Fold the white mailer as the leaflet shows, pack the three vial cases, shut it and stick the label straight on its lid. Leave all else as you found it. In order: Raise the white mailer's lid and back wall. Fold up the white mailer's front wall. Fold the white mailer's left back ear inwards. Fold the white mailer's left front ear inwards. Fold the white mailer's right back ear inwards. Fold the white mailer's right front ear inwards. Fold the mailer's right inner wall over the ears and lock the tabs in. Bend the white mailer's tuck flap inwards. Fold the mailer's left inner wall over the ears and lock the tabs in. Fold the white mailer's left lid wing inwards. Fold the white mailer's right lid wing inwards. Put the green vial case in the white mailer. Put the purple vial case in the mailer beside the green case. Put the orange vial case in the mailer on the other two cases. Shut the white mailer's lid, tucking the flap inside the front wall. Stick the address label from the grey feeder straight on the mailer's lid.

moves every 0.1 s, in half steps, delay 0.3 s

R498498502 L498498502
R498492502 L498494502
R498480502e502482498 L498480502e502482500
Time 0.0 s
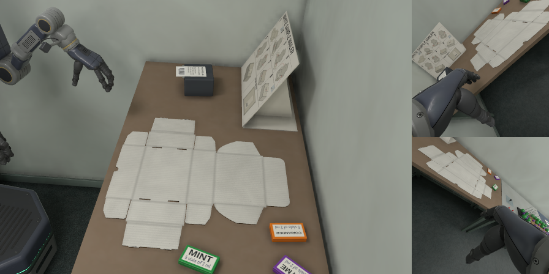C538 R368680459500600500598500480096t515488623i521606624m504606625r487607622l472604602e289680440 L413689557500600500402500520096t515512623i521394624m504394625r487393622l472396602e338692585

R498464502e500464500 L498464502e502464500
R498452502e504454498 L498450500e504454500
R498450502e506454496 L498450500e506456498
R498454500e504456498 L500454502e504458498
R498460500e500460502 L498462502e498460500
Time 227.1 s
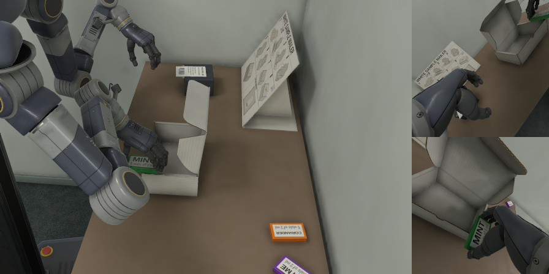C538 R466695479500600499600500492086t515496625i521596625m504598625r487598622l472593607e464658409 L455680580516598493412517543062t515492624i524415625m506415625r491459566l479461560e402680543

R499498518
hold
hold
hold
hold
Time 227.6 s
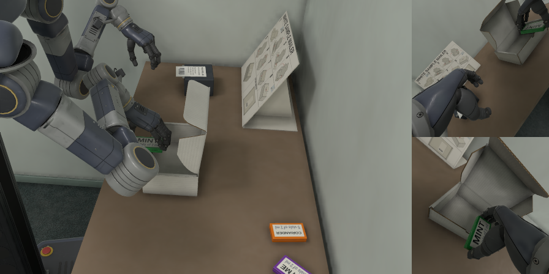C538 R467694492500600500600500495086t515496625i521596625m504598625r487598622l472593607e466658422 L455680580516598492412517543062t515492624i524415625m506415625r491459566l479461560e402680543

R500498498
R502498496
hold
hold
R498500498
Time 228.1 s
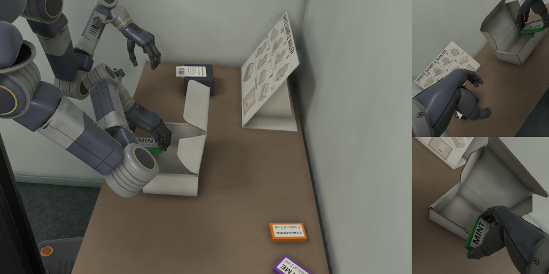C538 R467694492500600500600500495086t515496625i521596625m504598625r487598622l472593607e466658421 L455680580516598492412517543062t515492624i524415625m506415625r491459566l479461560e402680543

R504500498
R536502496
R568506496
R580512495e512482471
R574522494e511484475
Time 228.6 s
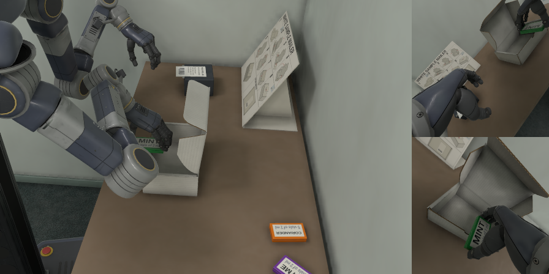C538 R471695492500600500600500495086t515496625i521596625m504598625r487598622l472593607e466657420 L455680580516598492412518543062t515492624i524415625m506415625r491459566l479461560e402680543

R544544495t501513501i500489501r500498500e497500482
R514564497e485514489
R498568500e484518495
R496562498
R498548498
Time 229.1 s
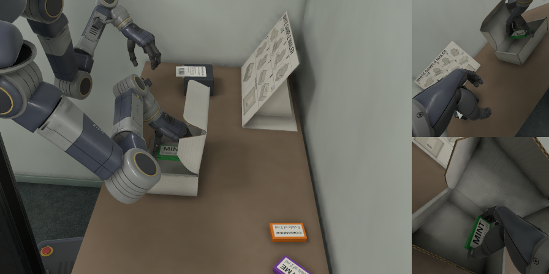C538 R486705491500600500600500495086t515496624i521596625m504597625r487597622l472593607e467656414 L455680580516598492412517543062t515492624i524415625m506415625r491459566l479461560e402679543

R498532498
R498516498
hold
hold
hold
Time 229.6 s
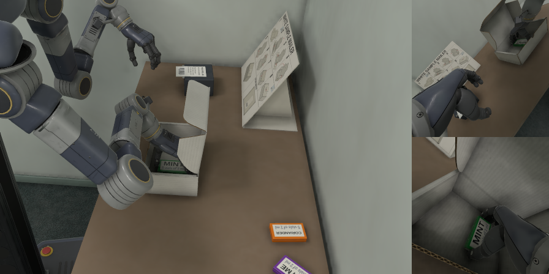C538 R486717491500600500600500495086t515496624i521596625m504597625r487597622l472593607e463660414 L455680580516598492412517543062t515492624i524415625m506415625r491459566l479461560e402680543

hold
Rt500510502i500493501l501499501
Rt500503501i500498501m500499500r500499500l500500501
Rt500499500i500501500m500501500r500501500l500501500
Rt500498500i500502500m500503500r500503500l500502499
Rt500497500i500503500m500504500r500504500l500504498
Rt500497500i500504500m500505500r500505500l500505498
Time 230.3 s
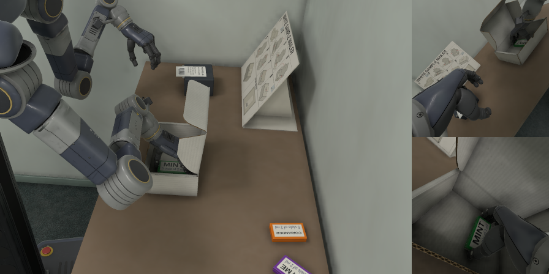C538 R485717491500600500600500495088t515494624i521597625m504598625r487597622l472593608e463660414 L455680580516598492412517543062t515492624i524415625m506415625r491459566l479461560e402680543

Ri500504500m500503500l499509496
Ri500503500l499510495
Rl500506497
Rl500502499
R498494498i500499500
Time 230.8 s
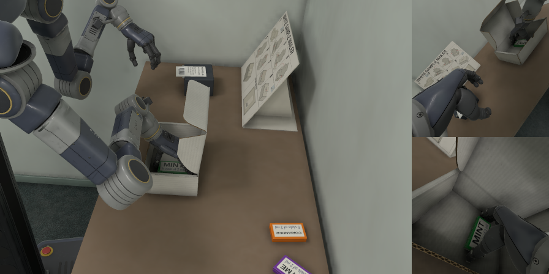C538 R485717491500600500600500495096t515491624i521603625m504603625r487603622l472601604e463660414 L455680580516598492412517543062t515492624i524415625m506415625r491459566l479461560e402680543

R498470498
R500442498e518482499
R500422498e524476503
R494414498e522476507
R466430500
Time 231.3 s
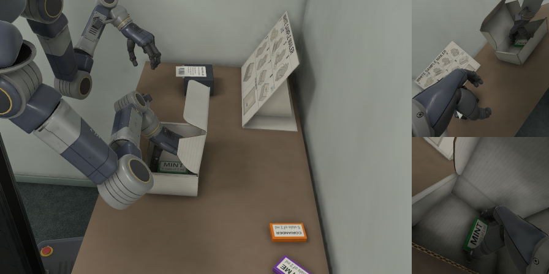C538 R486708491500600500600500495096t515491624i521602625m504603625r487603622l472603603e465658414 L455680580516598492412517543062t515492624i524415625m506415625r491459566l479461560e402680543

R436452502
R416470503
R414482503e492512533
R446492501
R482498499
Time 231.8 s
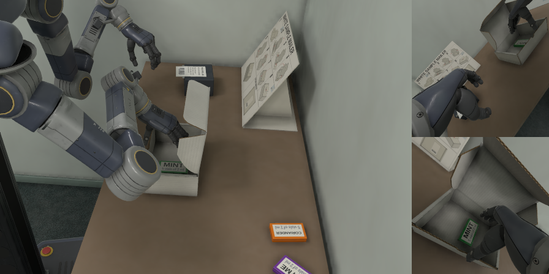C538 R474694492500600500600500495096t515491624i521603625m504603625r487603622l472603603e467657419 L455680580516598492412517543062t515492624i524415625m506415625r491459566l479461560e402680543

hold
hold
R495498456500502500500t500497499i500503499m500503500r500503500l500502499
R493496412500506500500m500504500r500504500e487504419
R494494396500510500500m500503500e484498403
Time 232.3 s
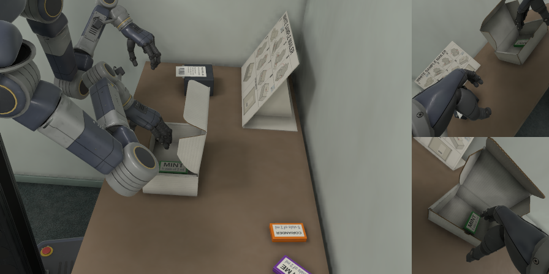C538 R467693491500600500600500495096t515491624i521603625m504603625r487603622l472603603e466657422 L455680580516598492412517543062t515492624i524415625m506415625r491459566l479461560e402679543

R494494396500510500500e482488403
R494496398500510500500e478478401
R494496400500510500500e476468397
R496494400498508500500e472454396
R500494402498510500500e464444396
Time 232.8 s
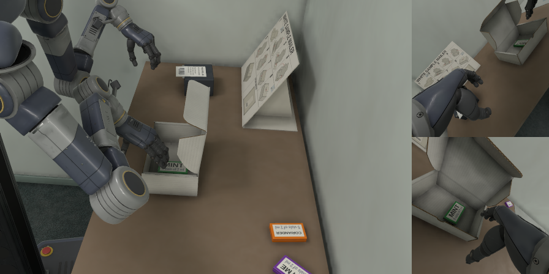C538 R466692464500600501599500487096t515488623i521605624m504606625r487607622l472604602e461655396 L455680580516598492412518543062t515492624i524415625m506415625r491459566l479461560e402680543

R519496409498512502500e458436402
R543498421500512502500e453438417
R568498440500514500500e464452442
R585498455500516500500e480468467
R590498463500516500500e491478483
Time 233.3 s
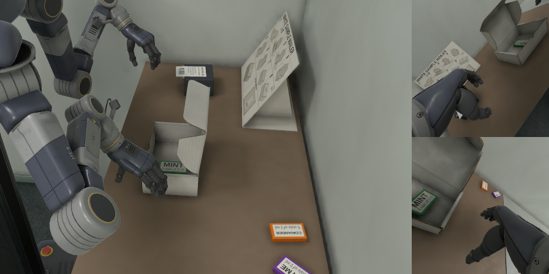C538 R470691441500600500598500478096t515488623i521605624m504606625r487607622l472604602e451640369 L455680580516598492412518543062t515492624i524415625m506415625r491459566l479461560e402679543

R592498462498514498500
R590498463498514498500
R590500463500514498500e508490502
R590500463500514498500e514488503
R590498463500516498500e521490509
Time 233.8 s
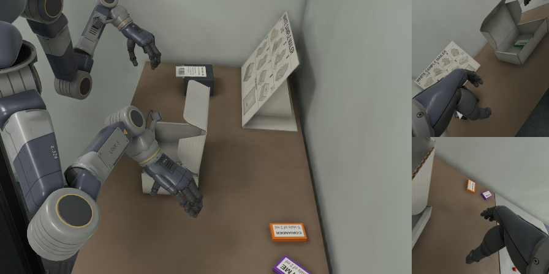C538 R495691430499600500593500464096t515488623i521605624m504606625r487607622l472604602e448634364 L455680580516598493412517543062t515492624i524415625m506415625r491459566l479461560e402680543

R590498463500516500500e525492513
R590498463500514500500e527492516
R590498463500514498500e529492518
R590498463500514498500e534492524
R590498463500516498500e536492528
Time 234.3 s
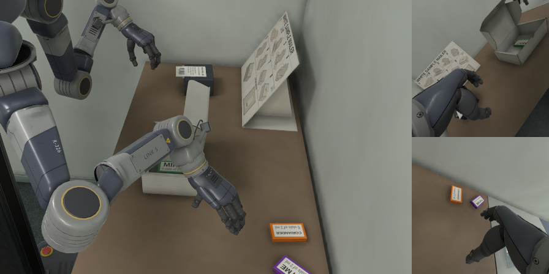C538 R523691418499600500587501450096t515488623i521605624m504606625r487607622l472604602e454631367 L455680580516598493412517543062t515492624i524415625m506415625r491459566l479461560e402679543

R590498463500516498500e538492532
R588498463500514498500e540492538
R588498463500514498500e543492544
R590502463498514498500e545492553
R584512465498514498500e546496561
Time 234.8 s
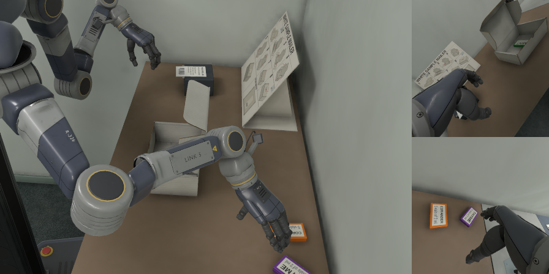C538 R546691409499600501580501440096t515488623i521605624m504606625r487607622l472604602e464629375 L455680580516598493412517543062t515492624i524415625m506415625r491459566l479461560e402680543

R557542477500510498500e531512556
R525568488e515528543
R506554496498502498500
hold
hold
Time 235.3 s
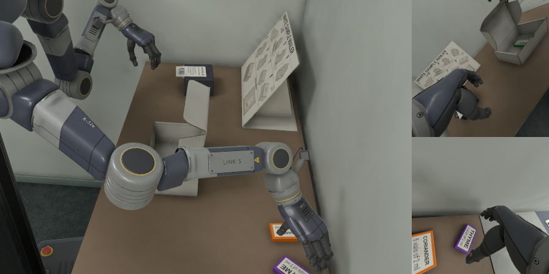C538 R564699402499600501573501432096t515488623i521605624m504606625r487607622l472604602e473630389 L455680580516598493412517543062t515492624i524415625m506415625r491459566l479461560e402679543

hold
hold
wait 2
R496498502
hold
hold
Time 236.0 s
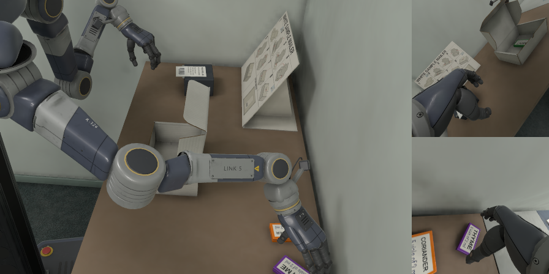C538 R565702402500600500573500432096t515488623i521605624m504606625r487607622l472604602e474632390 L455680580516598493412517543062t515492624i524415625m506415625r491459566l479461560e402679543

hold
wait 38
R496530498
R494560498
R494560498
R496542498
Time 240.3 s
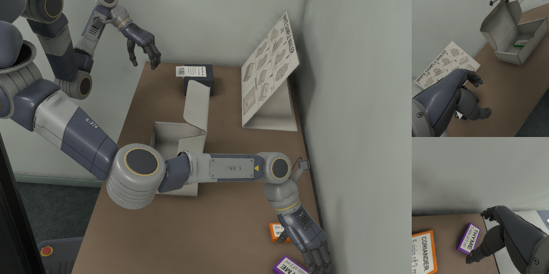C538 R564707402500600500573500431096t515488623i521605624m504606625r487607622l472604602e473633391 L455680580516598493412517543062t515492624i524415625m506415625r491459566l479461560e402679543

R498532500
R498526500
R498514500
hold
R496498498
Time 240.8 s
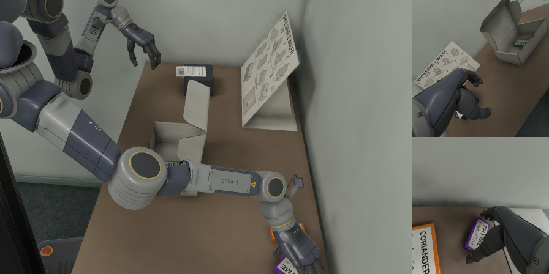C538 R564717402500600500573500432096t515488623i521605624m504606625r487607622l472604602e473638396 L455680580516598493412517543062t515492624i524415625m506415625r491459566l479461560e402679543

hold
hold
R498498500
hold
hold
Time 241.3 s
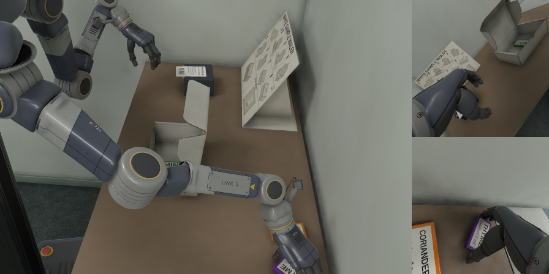C538 R564718402500600500573500432096t515488623i521605624m504606625r487607622l472604602e473639396 L455680580516598493412517543062t515492624i524415625m506415625r491459566l479461560e402679543

Rt500510502i500491502m500495500r501495500l500497502
Rt500515502i500485502m500488500r501488500l501491505
Rt500508501i500492501m500488500r500488500
Rt500501500i500501500m500501500r500493500l500495503
Rt500507502i500499501m500504500r499500500
Rt500514502i499495501m500503500r500499500
Rt500516502i499492501m500498500r500498500
Rm500497500r501496501
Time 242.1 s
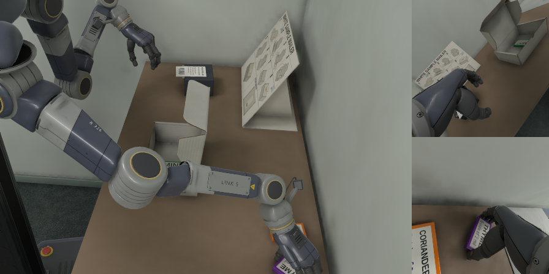C538 R564718402500600500573500432090t515495624i521598626m504600626r487597622l472595607e473639396 L455680580516598493412517543062t515492624i524415625m506415625r491459566l479461560e402679543

Ri500490501m500497500
hold
hold
R498454500r500497500e503478480
R496412500e500460460
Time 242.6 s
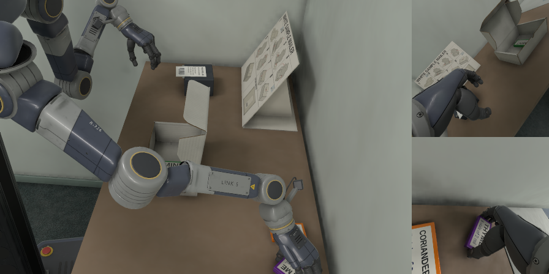C538 R564718402500600500573500432086t516497625i521598625m504599625r487598622l472594607e473639396 L455680580516598493412517543062t515492624i524415625m506415625r491459566l479461560e402679543

R486398503e493458452
R471408510502496500500e487468451
R445438521500492500500e473480446
R420470533500488500500e463496444
R406490538500484502500e457506449
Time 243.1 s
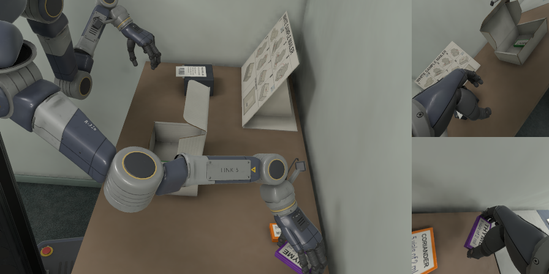C538 R561698403500600500574500432086t516497625i521598625m504599625r487598621l472594607e471631386 L455680580516598493412517543062t515492624i524415625m506415625r491459566l479461560e402679543

R404498538500484502500e457510456
R404500540502484502500e460508462
R402500540502484502500
R402500540500486500500
R404502540500486500500e469510480
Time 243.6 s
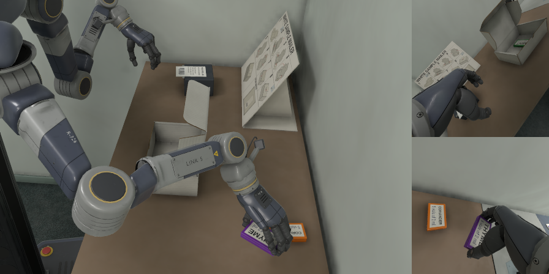C538 R535694413500600500583500444086t516497625i521598625m504599625r487598621l472594607e460631372 L455680580516598493412517543062t515492624i524415625m506415625r491459566l479461560e402680543

R404500540500484502500e473504482
R404500540500484502500e473508484
R404500540500484502500t499513501r501496501e477510489
R406500540500484502500e482510493
R406500538500486502500e488510497
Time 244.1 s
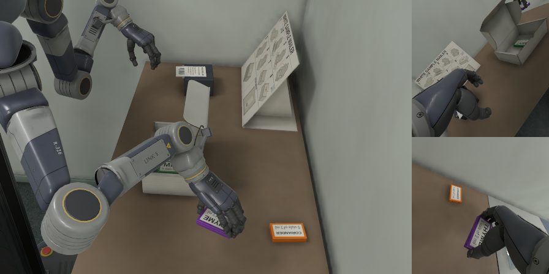C538 R509694424501600500590499457086t516497625i521598625m504599625r487598621l472594607e450634365 L455680580516598493412517543062t515492624i524415625m506415625r491459566l479461560e402680543

R404500538500486500500e490512499
R404500538500484500500e494514504
R406500540500484502500r500497500e503518510
R408500542500486502500e513524517
R413500547500486502500e522534535
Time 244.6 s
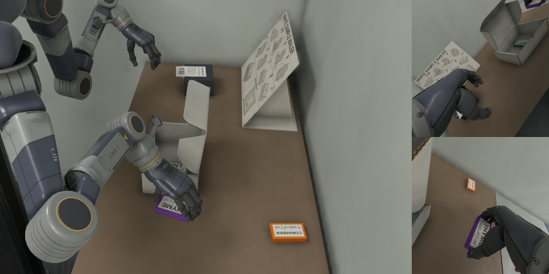C538 R485694434501600500595499469086t515497625i521597625m504599625r488597622l472595607e447637365 L455680580516598493412517543062t515492624i524415625m506415625r491459566l479461560e402679543

R432498564500486500500e534552560
R457500583500488500500e539566588
R482500595500490500500e536570604
R496500600500492502500e529562608
R502500600500494502500e520550607
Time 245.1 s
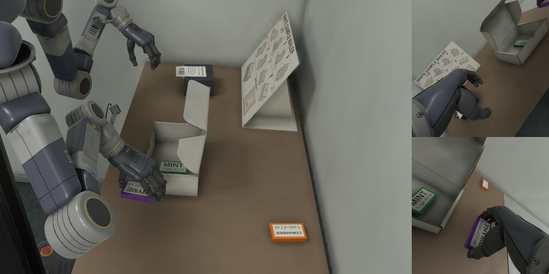C538 R466694450501600500598499481086t515497625i521597625m504599625r487598622l472595607e454649379 L455680580516598493412517543062t515492624i524415625m506415625r491459566l479461560e402679543

R502500598500494500500e516536605
R502500600502492498500e516524601
R502498600502492498500e518512599
R504498600502492500500e518500597
R504498602502492500500e518490593
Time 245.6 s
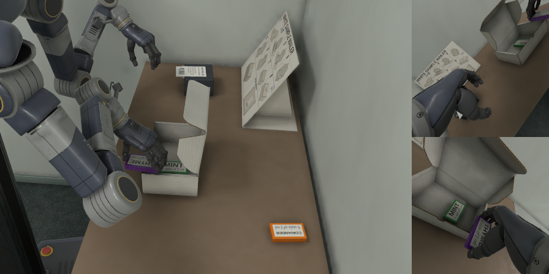C538 R466695478500600499599500488086t515497625i521597625m504599625r487598622l472595607e460662408 L455680580516598493412517543062t515492624i524415625m506415625r491459566l479461560e402679543

R504498600502492498500e516484591
R504498592502492498500e511480581
R502496558
hold
hold
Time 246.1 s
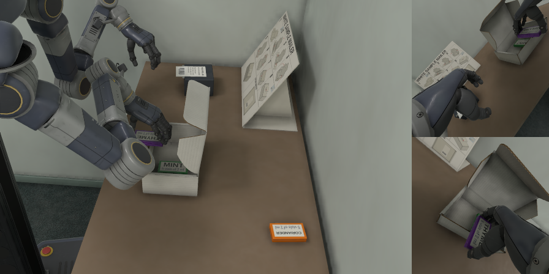C538 R467695505500600499600500495086t515497625i521597625m504599625r487598622l472595607e463659434 L455680580516598492412517543062t515492624i524415625m506415625r491459566l479461560e402680543

R500498496
R506500498
R538502498
R570506498
R582512495e517486477
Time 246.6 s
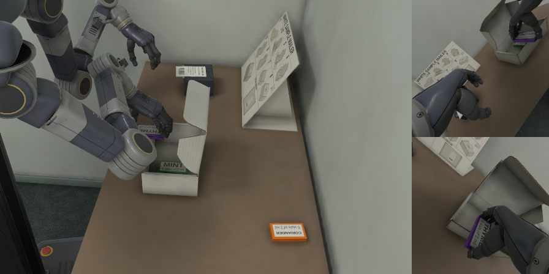C538 R468695507500600500600500495086t515497625i521597625m504599625r487598622l472595607e464659436 L455680580516598492412517543062t515492624i524415625m506415625r491459566l479461560e402680543

R574522496e515488479
R544544495e499502486
R514562497e485516491
R498568498e482520495
R496562498e484516497
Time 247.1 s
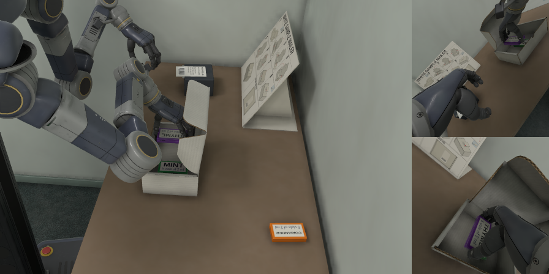C538 R486701507500600500600500495086t515497625i521597625m504599625r487598622l472595607e466657430 L455680580516598492412517543062t515492624i524415625m506415625r491459566l479461560e402680543

R498548498e488512499
R498534498e492508500
R498516498
R498502498
hold
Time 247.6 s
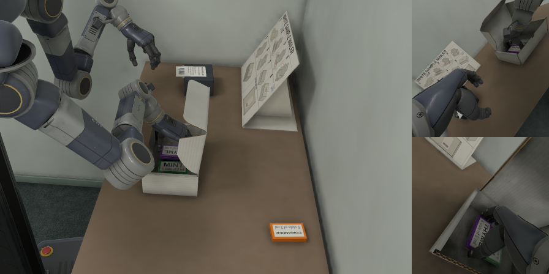C538 R486716507500600500600500496086t515497625i521597625m504599625r487598622l472595607e462661429 L455680580516598492412517543062t515492624i524415625m506415625r491459566l479461560e402680543

hold
hold
hold
R500498496
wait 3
Rt500506501i500495501m500499500r500498500l500501500
Rt501500500i500499500m500499500r500500501l500501500
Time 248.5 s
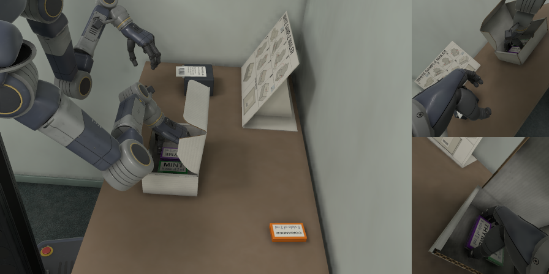C538 R486717507500600500600500496086t515497625i521598625m504599625r487598622l472595607e462661429 L455680580516598492412517543062t515492624i524415625m506415625r491459566l479461560e402679543

Rt500499500i500502500m500502500r500502500
Rt500498500i500503500m500503500r500503500l500502499
Rt500497500i500504500m500505500r500504500l500504498
Rt500497500m500503500
Ri500502500r500503500l499508496
Rt500499500l499507497
hold
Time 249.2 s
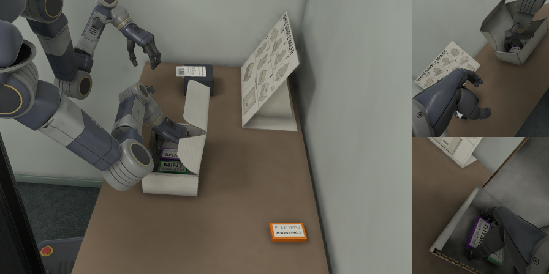C538 R486717507500600500600500495095t515492624i521602625m504603625r487602622l473596607e462661429 L455680580516598492412517543062t515492624i524415625m506415625r491459566l479461560e402679543

Rl500502499
R498484498
R498454498
R498428498
R500414498e524474507
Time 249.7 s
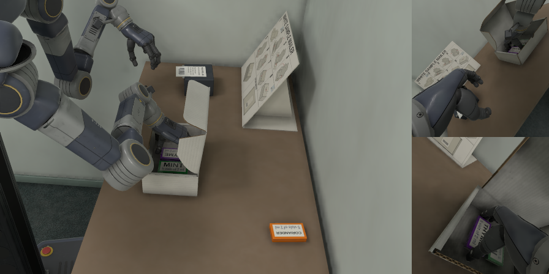C538 R486714507500600500600500495096t515491624i521603625m504603625r487603622l472602603e463661429 L455680580516598492412517543062t515492624i524415625m506415625r491459566l479461560e402679543

R482420499e521476511
R450442501e507490520
R424464501e494504526
R412476501e486510531
R428486502e486508527
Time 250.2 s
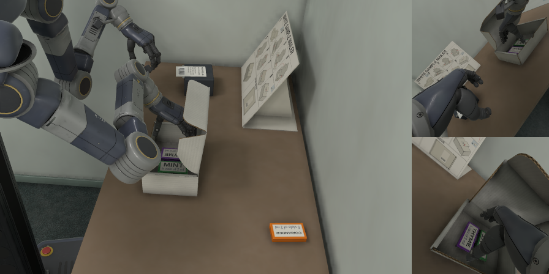C538 R479695507500600500600500495096t515491624i521603625m504603625r487604622l472602603e466657431 L455680580516598492412517543062t515492624i524415625m506415625r491459566l479461560e402679543

R464496500e493504514
R492500498
hold
hold
hold
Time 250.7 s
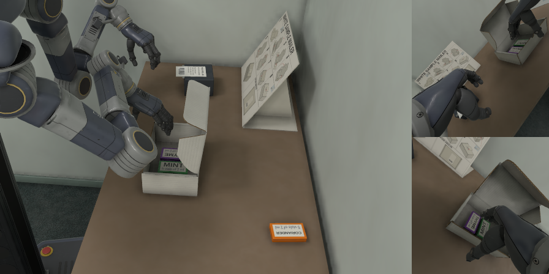C538 R467693508500600500600500496096t515491624i521603625m504603625r487604622l472602604e464658436 L455680580516598492412518543062t515492624i524415625m506415625r491459566l479461560e402680543

R497498456t500496499i500503499m500503500r500503500l500502499
R495496416
R494496398m500503500l500502499e490514406
R494496398e490506404
R494496402e486500403
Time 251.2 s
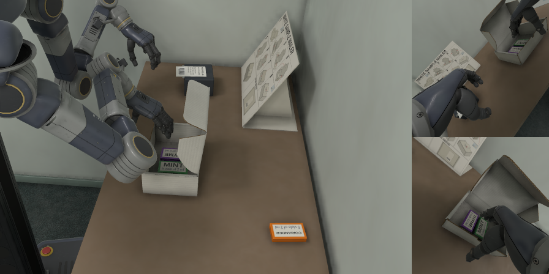C538 R467692496500600500600500496096t515488623i521606624m504605625r487606622l472604603e463661428 L455680580516598492412518543062t515492624i524415625m506415625r491459566l479461560e402680543

R494496404e484492399
R494496402498498500500e482480393
R496496402e481466389
R496496402e477454387
R496496400e471438384
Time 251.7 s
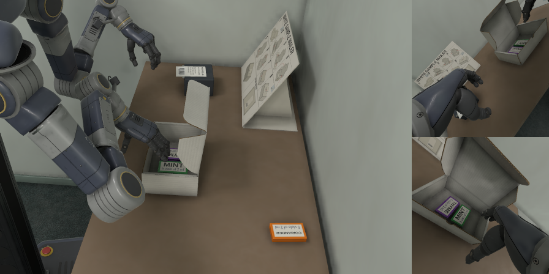C538 R466691469500600500600500497096t515487623i521606624m504606625r487607622l472604602e459659400 L455680580516598492412518543062t515492624i524415625m506415625r491459566l479461560e402679543

R504496404e463424382
R517498411500498502500e451410391
R546498435e461420424
R576498463
R593498482500498500500
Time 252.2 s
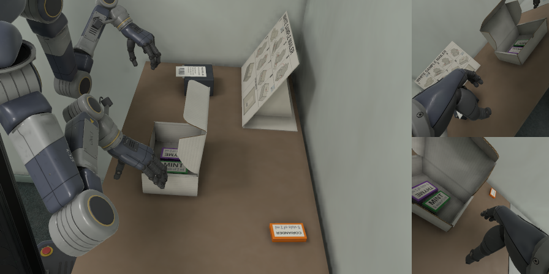C538 R468691444500600500600500498096t515487623i521606624m504606625r487607622l472604602e450641368 L455680580516598492412518543062t515492624i524415625m506415625r491459566l479461560e402679543

R596498490
R596498492500498498500e522474503
R594498490500498498500e527476508
R594498490500498498500e527480510
R594498490500498498500e527484514
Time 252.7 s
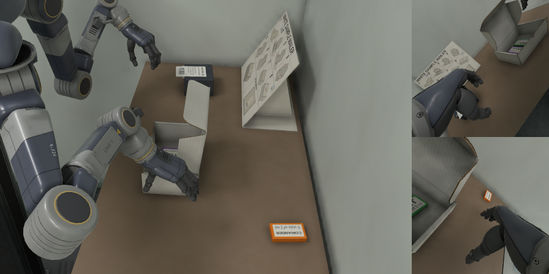C538 R494691440499600500600501499096t515487623i521606624m504606625r487607622l472604602e449630363 L455680580516598493412517543062t515492624i524415625m506415625r491459566l479461560e402680543

R596498492e529486516
R596500492500498498500e531488520
R594500490e534488524
R594498490500498498500e534488526
R594498490e536492532
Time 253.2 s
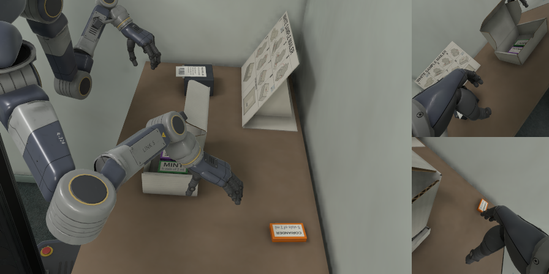C538 R518691438499600500600501501096t515487623i521606624m504606625r487607622l472604602e458625367 L455680580516598493412517543062t515492624i524415625m506415625r491459566l479461560e402679543

R594498490500498500500e536496536
R594498490e539496542
R594500492500498498500e537496544
R592504490e537500550
R586512491500498498500e535510556
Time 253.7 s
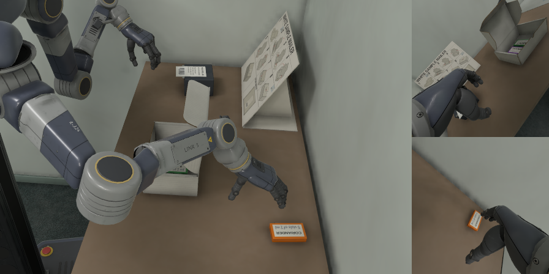C538 R545691435499600500600501503096t515487623i521606624m504606625r487607622l472604602e467622376 L455680580516598493412517543062t515492624i524415625m506415625r491459566l479461560e402679543

R558544495e525524551
R526570496
R506552498
R498518498
hold
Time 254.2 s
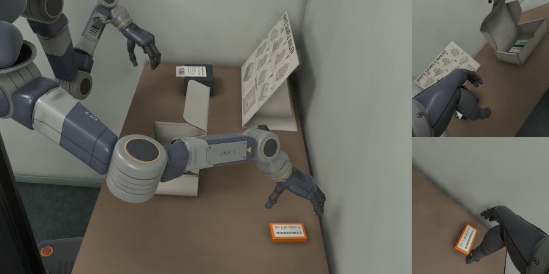C538 R564701434499600500600501504096t515487623i521606624m504606625r487607622l472604602e475627389 L455680580516598493412517543062t515492624i524415625m506415625r491459566l479461560e402680543

hold
hold
hold
R498500502
hold
hold
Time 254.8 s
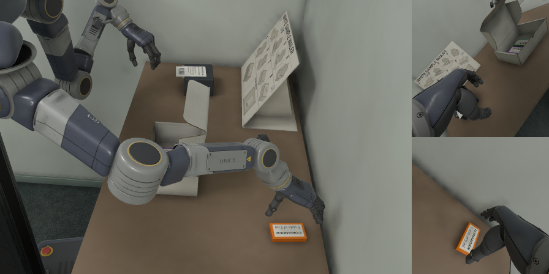C538 R564702434500600500600500504096t515487623i521606624m504606625r487607622l472604602e475628390 L455680580516598493412517543062t515492624i524415625m506415625r491459566l479461560e402680543

R496498500
hold
hold
R496530498
R494558498
R494558500
